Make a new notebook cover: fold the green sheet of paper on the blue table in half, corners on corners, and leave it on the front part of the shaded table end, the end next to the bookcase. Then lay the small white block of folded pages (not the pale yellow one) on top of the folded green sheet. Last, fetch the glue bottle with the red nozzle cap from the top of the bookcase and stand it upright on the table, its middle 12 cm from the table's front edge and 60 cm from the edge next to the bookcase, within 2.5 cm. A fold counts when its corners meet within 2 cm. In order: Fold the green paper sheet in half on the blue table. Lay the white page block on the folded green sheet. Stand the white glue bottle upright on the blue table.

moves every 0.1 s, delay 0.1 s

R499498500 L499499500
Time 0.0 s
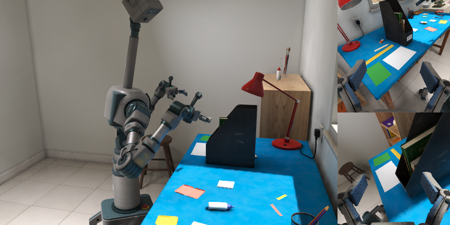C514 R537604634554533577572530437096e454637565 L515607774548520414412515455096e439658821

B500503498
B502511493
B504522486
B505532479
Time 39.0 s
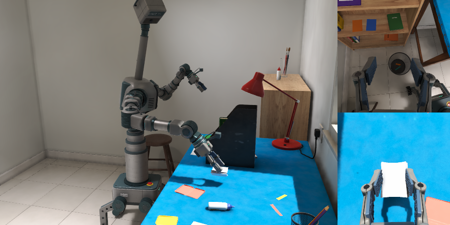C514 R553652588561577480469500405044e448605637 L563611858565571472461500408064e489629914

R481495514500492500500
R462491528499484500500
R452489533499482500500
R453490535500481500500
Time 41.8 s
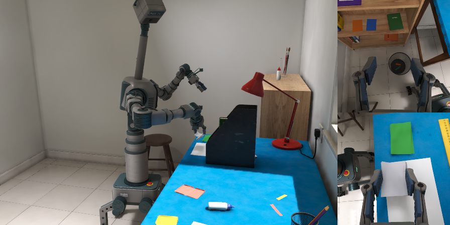C514 R546651720520577561595501468044e472607641 L563611858564571472461500408064e489629914

R523502536500498499500
R518502529
R511500516500500499500
R503499504
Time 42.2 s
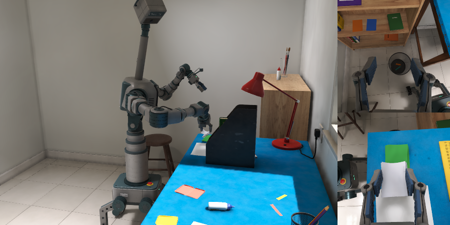C514 R556653734518577561596500471044e486608648 L563611858565571472461500408064e489629914

hold
hold
hold
hold
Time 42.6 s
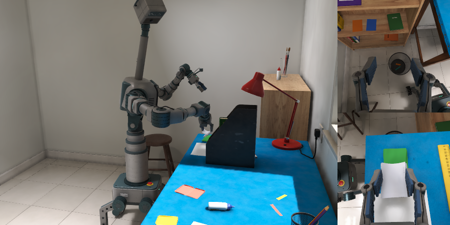C514 R556653734519577561596500471044e485608648 L563611858564571472461499408064e489629914

R499499499
R500500498
hold
R499499498
hold
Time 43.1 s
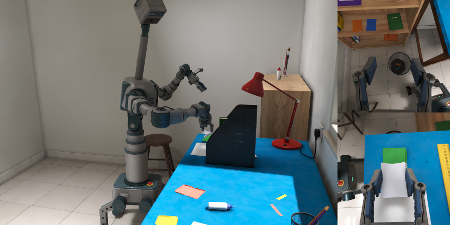C514 R556654734519577561596500471044e485608648 L563611858564571472461499408064e489629914

hold
hold
R505506518501499500500
R510514535
R509523532
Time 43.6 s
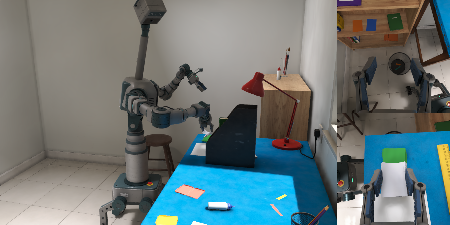C514 R558656739518576562596500472044e491610651 L563611858565571472461500408064e489629914

R506526518e515510513
R502523507501501500500e507509507
R499517502
R498510499
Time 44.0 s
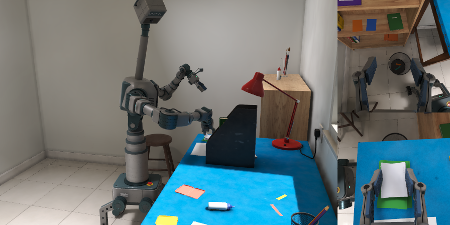C514 R560666746518576562596501472044e495614655 L563611859564571472461499408064e489629914

hold
R499499499
hold
R499499499500500500513 L498497501500499500500
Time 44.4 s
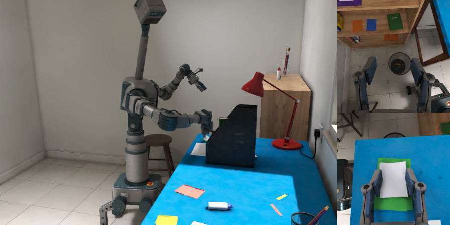C514 R560668746518576562596500471044e495614655 L563611859565571472461499408064e489629914

L494488513500494500500
R499497499500500500517 L490478525500490499500
R499495500 L487473531500488499500
R499493500 L487472532500487500500
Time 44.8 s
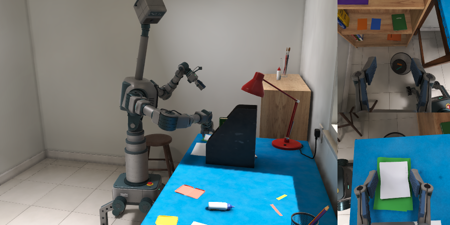C514 R560667746518576562596501471065e495614655 L561605866568570478470499405064e487627915

R499483500 L487472533500487500500e489479509
R498471498 L487473533501487500500e488478509
R493464493500501500500 L486473532501487500500e491480507
R488464487500502500503 L487472531501487500500
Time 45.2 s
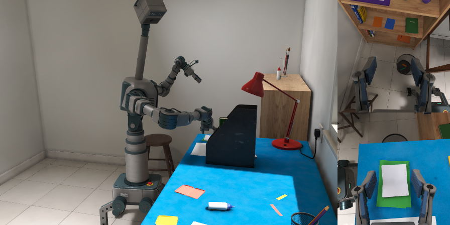C514 R560659745518576562596501471065e493610653 L556594880570570492489499401064e483619919

R480467476500505500500 L487472531501487499500
R473469467500507500500 L487473531500487499500
R469471464500507500500 L487474530500487500500
R470473466500507500500 L488475528501488500500
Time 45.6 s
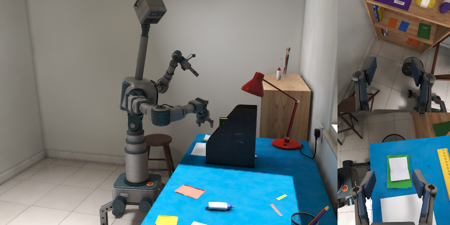C514 R551645735524576560593500463068e478604644 L551583894571570505507499400064e481612920

R475478470500506500500 L490479523501490500500
R481482476500504501500 L492483519501492500500
R488489486500502501500 L495490511
L498496503
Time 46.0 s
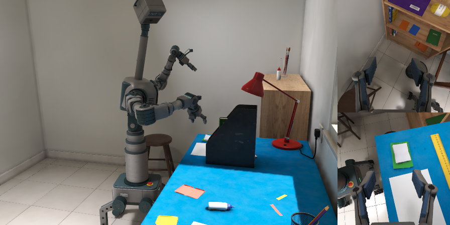C514 R541636723528576558590500456068e464602639 L547575904570570515521500402064e479607921

L499499499500499499500
hold
L499498499
R499499499 B500500499
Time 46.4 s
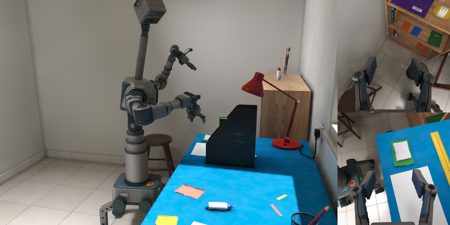C514 R541636723528576558590501456068e464602639 L547575904570569515521500402064e479607921

B501503494
B504508483
B507514470
B509519458
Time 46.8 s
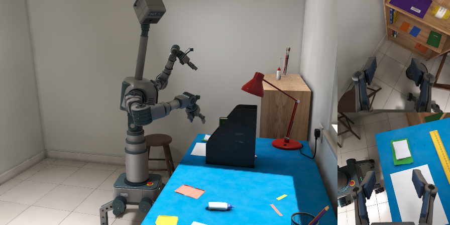C514 R540636721530576557588501453068e459602641 L552574901571569513518500402064e488607922

B511524447
B513528438
B515531431
L500500502 B516533427
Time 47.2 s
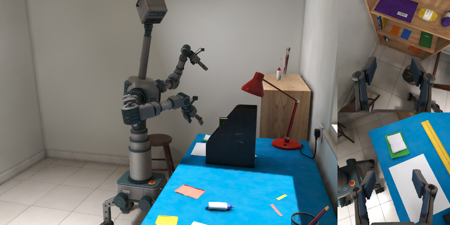C514 R535636715540576551579501439068e441602650 L578575890572569501501500400064e519607921

B517534424
B518534423
B517533425
B516531429
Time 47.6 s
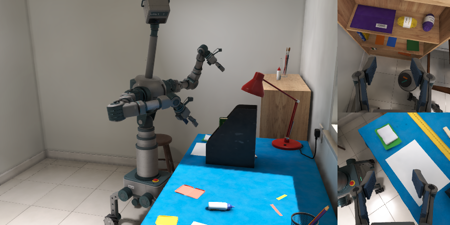C514 R527636708550576541563500422068e421602665 L609575869570569484479500402064e559607912

B514528436
B513525443
B510522452
B507516464
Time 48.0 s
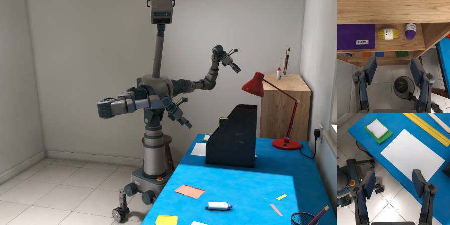C514 R520636703557576531547500412068e408602680 L630575846566569472461500408064e587607899

B505511476
B502505489
hold
hold
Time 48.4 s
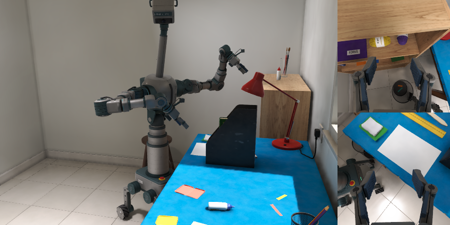C514 R517636701558576527542501409068e404602684 L636575838564569468455500410064e593606895

hold
hold
hold
hold
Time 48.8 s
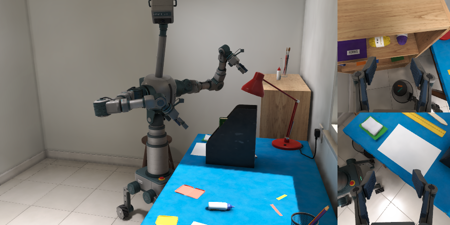C514 R517636701559576528542501409068e405602684 L635575838565569468455500410064e593607894

hold
hold
hold
L517499509500496500500
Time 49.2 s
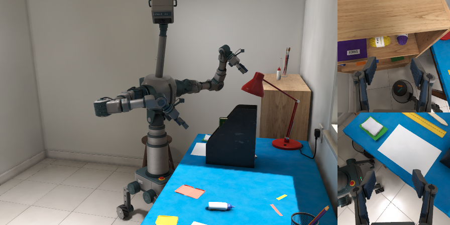C514 R517636701558576528542501409068e405602684 L636575838564569468456500410064e593607894

L536499518500491500500
L544499523500489500500
L545499523501489499500
L544499522501490499500
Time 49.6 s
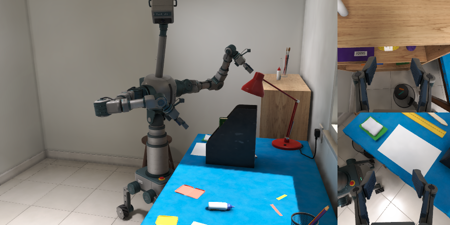C514 R517636701558576528542501409068e405602684 L654575846568570477468499405064e593604895

L543499522501489499500
L543499523500489499500
L543498523500489499500
L542498523501489499500
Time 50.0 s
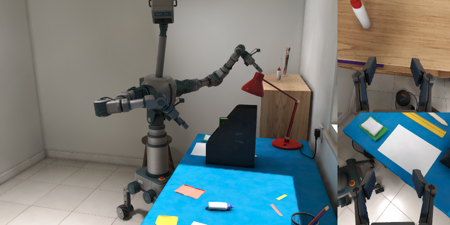C514 R517636701558576528542501409068e405602684 L673575855570570487483499401064e591594897

L539497522501490499500
L533497518500492498500
L526497514500493498500
L514498509
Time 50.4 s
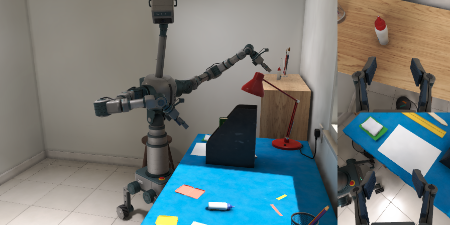C514 R517636701558576528542500409068e405602684 L689575862571570497495500400064e590580895

L504497503
hold
hold
hold
hold
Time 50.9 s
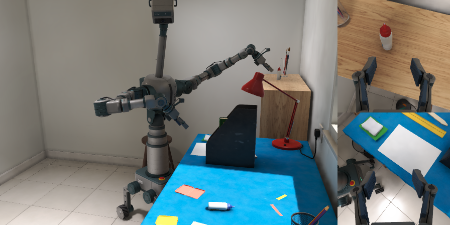C514 R517636701558576528542501409068e405602684 L690575862572569497496500400064e590579894

hold
L497497500
hold
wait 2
L515508508500499500497
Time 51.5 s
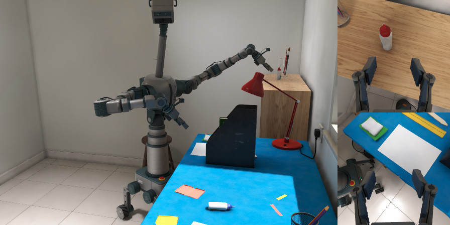C514 R517636701558576528542501409068e405602684 L690575862572569497496500400064e590579894

L531517516500500500492
L535521515501500500500
L531519510
L524514505
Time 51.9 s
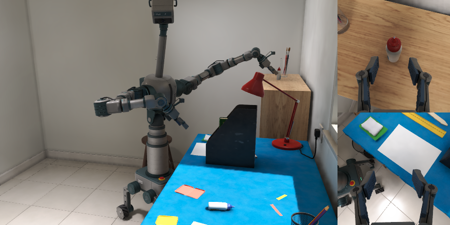C514 R517636701558576527542501409068e405602684 L705584867571570498497500400056e593575887

L516509501
L508504500
L501500500500500499497
hold
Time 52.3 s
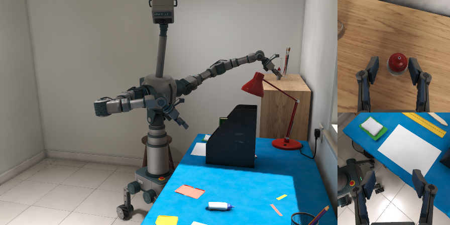C514 R517636701558576528542501409068e405602684 L710587867572570498497500400054e595574883

hold
hold
hold
L498498500500500500471
hold
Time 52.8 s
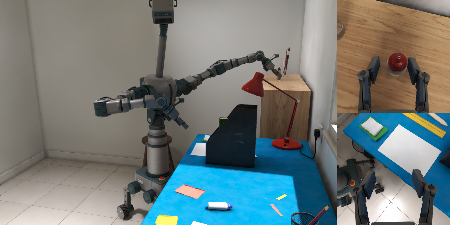C514 R517636701558576528542501409068e405602684 L710587867572569498497500400046e595574883

hold
hold
L495491500
L492478500500500500495
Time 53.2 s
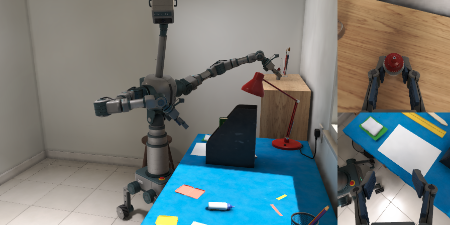C514 R517636701558576528542501409068e405602684 L710586867572570498497500400028e595574883

L484472494500502500500e497494501
L475475483500505500500
L468485474499508500500
L462493467499511500500
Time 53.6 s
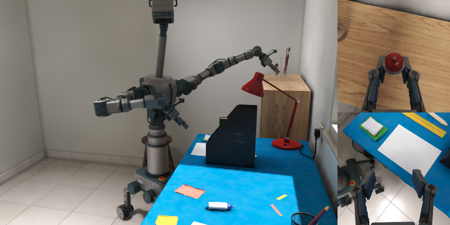C514 R517636701558576528542501409068e405602684 L700577861572569493490500400028e592574888

L459497462500512501500
L459499461500513501500
L459499462499513501500
L458499462499513501500
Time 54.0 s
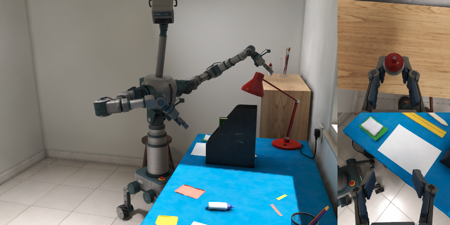C514 R517636701558576528542501409068e405602684 L683577846570569481473501404028e590583895

L458498462499513501500
L458498463500513501500
L458498463500513501500
L458498463499513501500
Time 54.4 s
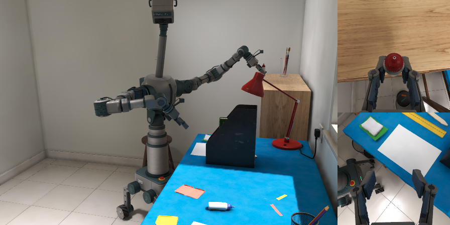C514 R517636701558576528542501409068e405602684 L665577831565569469456501410028e590589897

L458500463499513501500
L458503463499513500500
L459509464500513500500
L461516466500512501500
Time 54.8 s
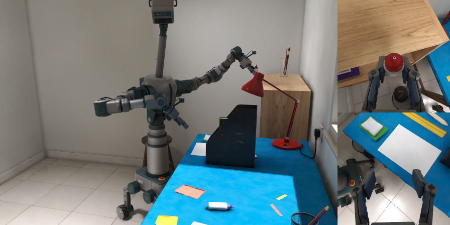C514 R517636701558576528542501409068e405602684 L648579816558569457440501420028e590591897

L463524468499511501500
L465530471499510501500
L468533473499510501500
L469534475500509501500
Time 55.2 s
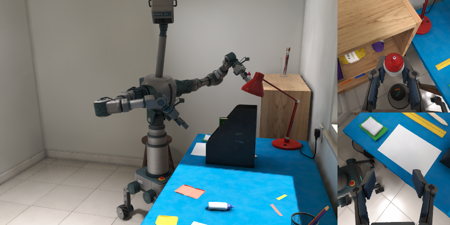C514 R517636701558576528542501409068e405602684 L633591804551569449429500429028e592599896

L472531478500508500500e501514500
L476526482500507500500e500510499
L483517488500505501500e501507499
Le501502499
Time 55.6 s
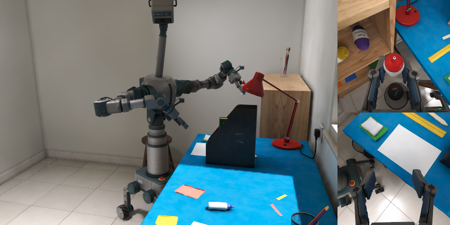C514 R517636701558576528542501409068e405602684 L624603796546570445423500436028e593605895

L497500500
hold
hold
hold
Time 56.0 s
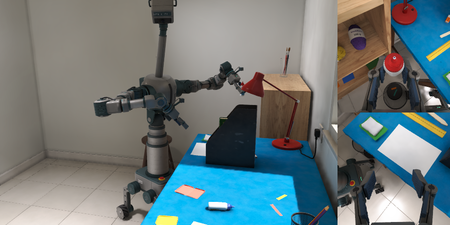C514 R517636701558576528542501409068e405602684 L624603796545570445423500437028e593606895

hold
hold
L500498501
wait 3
B500499500
B500495500
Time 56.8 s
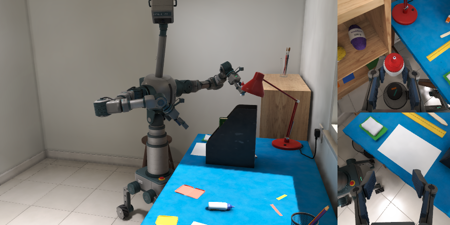C514 R517636701558576528542501409068e405602684 L624603796545570445423500437028e593606895

B501489501
B501483502
L495497497500500499500 B501477502
B502471502
